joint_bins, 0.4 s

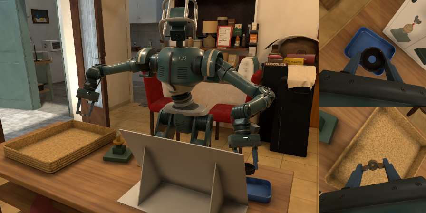R joints 63 66 -62 110 -117 75 -6, 517 -319 180, 47 2 -88, 66 -67 34, 51. L joints 30 62 -30 87 -135 70 43, 532 512 88, 44 25 -86, 49 -87 -1, 57. Torso joints 411. Base. Camera 1474 671 598, -84 -47 -28, -48 87 -2

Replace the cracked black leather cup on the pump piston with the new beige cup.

128 128 128 128 128 128 128 95 133 106 120 83 119 101 110 109 128 128 128 128
